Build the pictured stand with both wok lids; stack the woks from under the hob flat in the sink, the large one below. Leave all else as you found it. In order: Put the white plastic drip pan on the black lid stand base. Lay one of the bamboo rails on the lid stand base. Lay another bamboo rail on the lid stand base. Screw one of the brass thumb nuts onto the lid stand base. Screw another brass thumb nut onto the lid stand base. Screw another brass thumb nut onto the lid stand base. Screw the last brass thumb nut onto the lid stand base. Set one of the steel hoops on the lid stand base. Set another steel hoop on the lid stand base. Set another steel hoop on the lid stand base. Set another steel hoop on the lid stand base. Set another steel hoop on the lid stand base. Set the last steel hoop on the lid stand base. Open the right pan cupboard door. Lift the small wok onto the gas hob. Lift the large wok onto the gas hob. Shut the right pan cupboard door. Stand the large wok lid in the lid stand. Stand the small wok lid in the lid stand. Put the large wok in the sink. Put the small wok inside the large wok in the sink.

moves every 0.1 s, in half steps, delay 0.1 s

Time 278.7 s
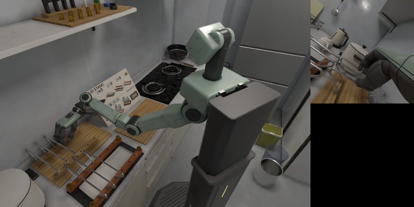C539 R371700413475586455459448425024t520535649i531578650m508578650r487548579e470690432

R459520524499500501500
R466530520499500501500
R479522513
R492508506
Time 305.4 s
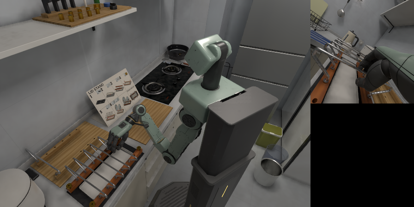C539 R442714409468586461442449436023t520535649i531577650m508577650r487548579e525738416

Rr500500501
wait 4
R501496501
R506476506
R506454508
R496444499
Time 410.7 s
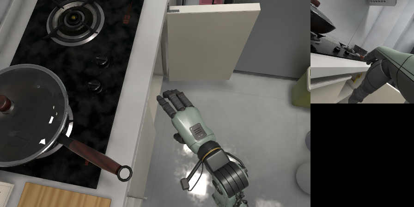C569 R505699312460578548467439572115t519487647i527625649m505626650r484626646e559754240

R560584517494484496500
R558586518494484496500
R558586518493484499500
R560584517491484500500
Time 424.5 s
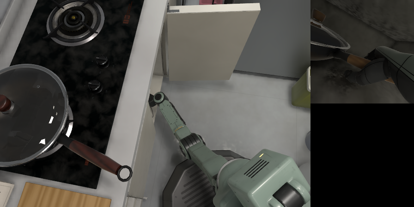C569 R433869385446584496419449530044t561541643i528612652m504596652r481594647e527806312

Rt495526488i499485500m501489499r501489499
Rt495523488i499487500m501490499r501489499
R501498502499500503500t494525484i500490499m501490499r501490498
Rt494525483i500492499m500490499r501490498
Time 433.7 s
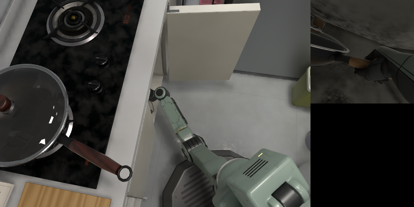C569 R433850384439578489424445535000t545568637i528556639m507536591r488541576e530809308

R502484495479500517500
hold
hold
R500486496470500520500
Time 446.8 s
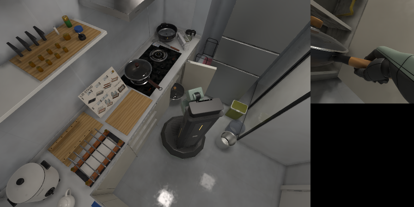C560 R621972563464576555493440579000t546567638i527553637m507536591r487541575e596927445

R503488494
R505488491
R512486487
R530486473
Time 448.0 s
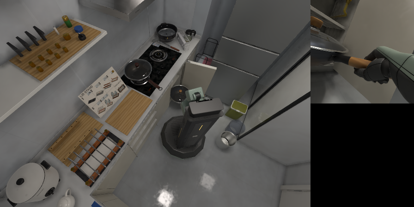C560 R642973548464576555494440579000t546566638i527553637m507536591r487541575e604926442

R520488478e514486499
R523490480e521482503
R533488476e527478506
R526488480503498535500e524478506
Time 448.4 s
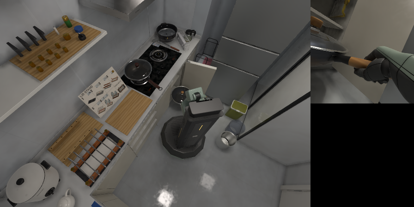C560 R649973542465576555494440580000t546567638i527553637m507536591r487541575e607925441

R512488490e519480506
R507488495e513480506
R508490494e513480506
R522490485e523476505
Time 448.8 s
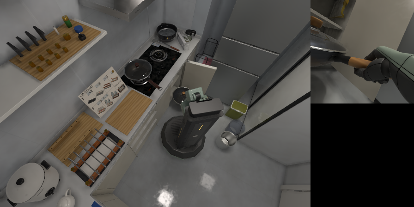C560 R652973540464576555494439579000t546567638i527553637m507536591r487541575e610925441

R540488474e536470505
R556486465e551462506
R559488462e558456507
R554490465e557454506
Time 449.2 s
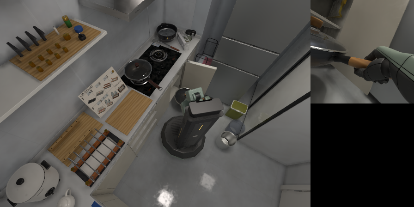C560 R662973534464576555494439579000t546566638i527553637m507536591r487541575e615923441

R542490471e551454506
R525488482e537458507
R511488491e524464506
R507488493e519466506
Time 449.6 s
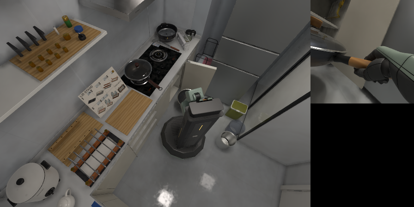C560 R669973529464575555494439579000t546566638i527553637m507536591r487541575e623919441

R510488492e522464506
R516488488e530460506
R519486485e536454505
R514486488e530456506
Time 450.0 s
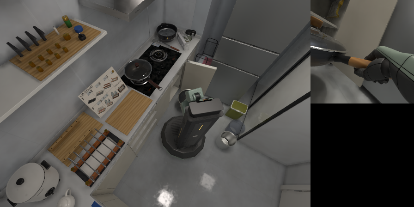C560 R673973528464576555494440580000t546566638i527553637m507536591r487541575e626918441

Re522464506
Re516466506
Re515468508
hold
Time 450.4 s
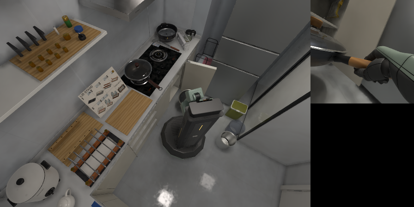C560 R674973527464576555494440580000t546566638i527553637m507536591r487541575e628917441

hold
R498484496
R498482496
R497482497
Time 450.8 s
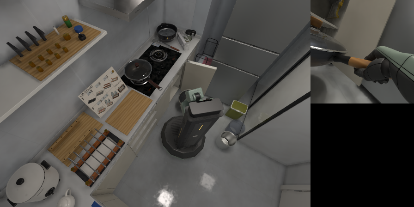C560 R674973527463575555493439579000t546566638i527553637m507536591r487541575e629916442

R496478499503498532500
R494456503504492534500
R496430510506486535500
R494404516505480537500
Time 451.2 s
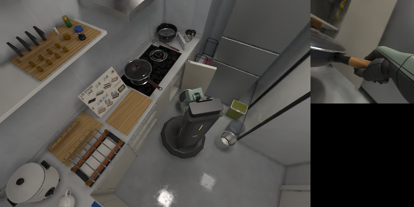C560 R674968528462575554490439578000t546566639i527553637m507536591r487541575e629916442

R495386520505476537500
R494382522505476537500
R492380520503476538500
R491382519502478537500
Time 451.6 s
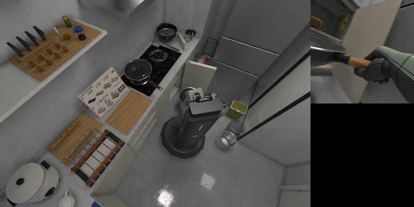C560 R673947532452573549477436574000t546566639i527552637m507536591r487541575e634911447

R488384519500480535500
R490386517499482534500
R490388517494484533500
R488386516494486533500
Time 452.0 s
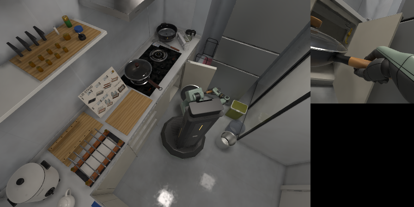C560 R670924536445572543467434567000t546566639i527552636m507536591r487541575e639904453

R487388515493488534500
R487388515492490533500
R485390516490490532500
R485390513490492532500
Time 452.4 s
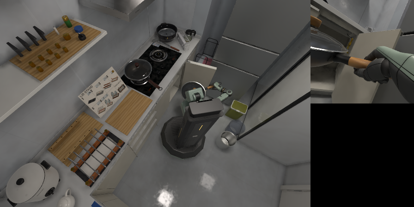C560 R667901540441571539460433562000t546566639i527552636m507536591r487541575e643898459

R484392512490494532500
R482390514489494530500
R482388514486494530500
R481388512486496530500
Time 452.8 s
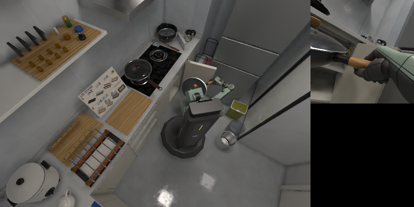C560 R663879543439571536456432559000t546566639i527552636m507536591r487541575e646891464

R479390514486496530500
R478392515486496530500
R478394515485496532500
R474396517485494532500
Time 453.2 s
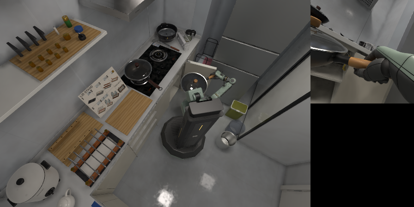C560 R658857547438571535453432556000t546566639i527552636m507536591r487541575e649881470

R473396518485494532500
R470398521483492531500
R466398526482490532500
R458404529480490531500
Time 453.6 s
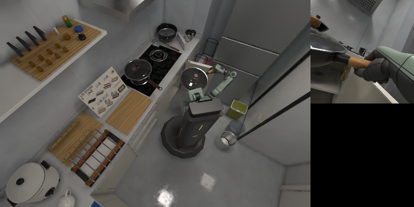C560 R651837552435570530451431553000t546566639i527552636m507536591r487541575e651869477

R455410529480492528500
R456422528480496528500
R460436526480498528500
R460448526479500527500
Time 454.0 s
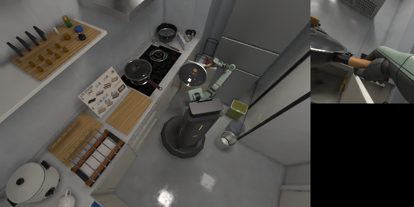C560 R641820558432569526448431550000t546566639i527552636m507536591r487541575e649856486

R459452525
R453454528479506527500
R448452534477510525500
R435452541477514525500
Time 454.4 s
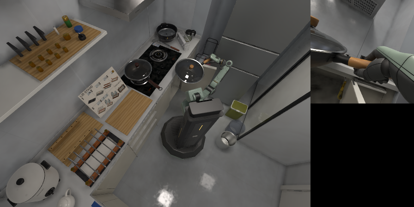C560 R631812564433569526449431552000t546565639i527551636m507536591r487541575e645852491

R429452546477518525500
R423454549477522528500
R420454549477524528500
R417454549477524528500
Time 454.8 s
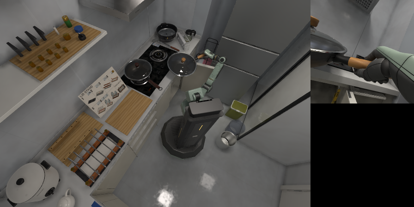C560 R615804575437571532455433559000t546565639i527551636m507536591r487541575e637852498

R415456549480526528500
R415458549482528529500
R413460551483530531500
R413460551486530530500
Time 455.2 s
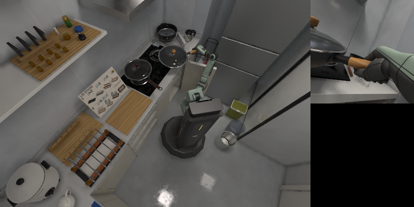C560 R596797588444572541467436569000t546565639i527551636m507536591r487541575e624851507

R412460550487530532500
R412460547489532530500
R413460545492532530500
R420462541494530530500
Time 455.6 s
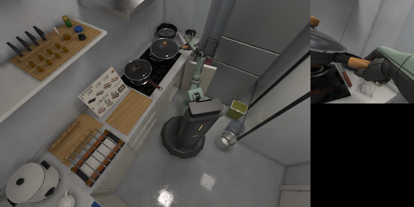C560 R577792600455574550483438576000t546565639i527551636m507536591r487541575e606849515

R435464533496526531500
R464470516499516531500
R490476499
Rt511533473r499503497
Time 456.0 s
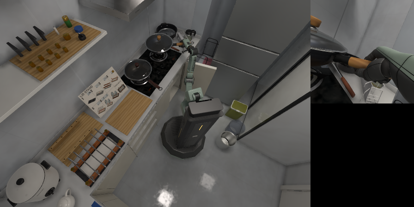C560 R565790607464575555494439579000t546566639i527551636m507536590r487541575e589846520

Rr499502496
hold
hold
R506484497r501503498
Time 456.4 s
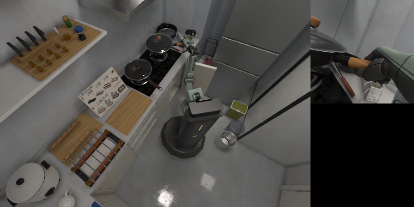C560 R565789606464576555493440579000t546565639i527551636m507536590r487540574e589845520

R507482495r502504499
R508482494
hold
hold
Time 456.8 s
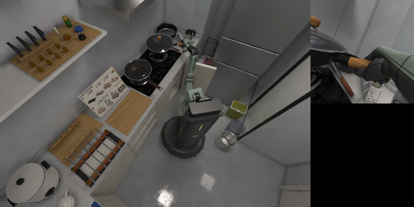C560 R566789606464576555494440579000t547565639i527551636m507536590r488540574e589845520

hold
R496504502500502533500
R492522506
R492530506500500533500
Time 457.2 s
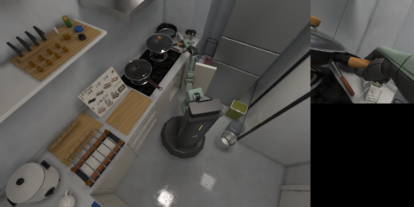C560 R565791607464576554494440580000t547566639i527551636m508536590r488540574e589846520

R496524502
R498512496
R500506494
R501504496
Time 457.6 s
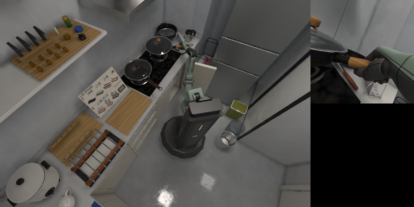C560 R564800608464577554493441580000t547565639i527551636m508536590r488540574e587852519

R503500497502502534500
R503492497
R501488496
hold
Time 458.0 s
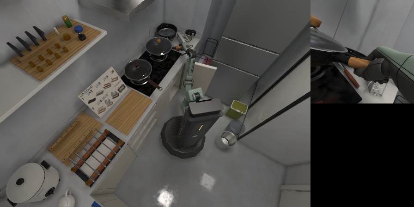C560 R564802608464577553494441581000t547566639i527551636m508536590r488540574e587855518

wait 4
R498486496
hold
hold
hold
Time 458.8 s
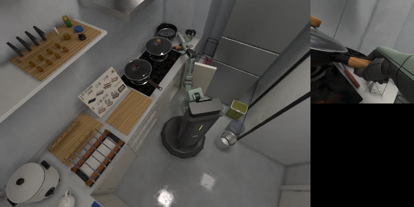C560 R564802608464577553494441581000t547566639i527551636m508536590r488540574e587855518

R501496499501500499500t508521485i499496497m500499497r499501499
Rt504509494i500499499m500500499r500501500
Rt497496502i499500500m500500501
Rt497496503i499499500r500501500
